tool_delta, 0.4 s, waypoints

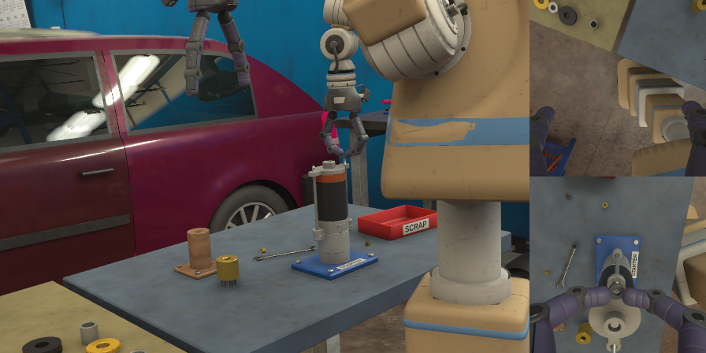R 152 242 1371, 0 100 0, 65 0 -76, 9, tips 0 -14 130, 0 11 131. L -67 44 929, 0 100 0, 43 0 90, 126, tips 0 75 146, 0 -74 147. Base. Camera 470, -1 19 98, 100 7 0

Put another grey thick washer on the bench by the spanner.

R501496483500500499491t500502498i500495498 L500500500 B500500500
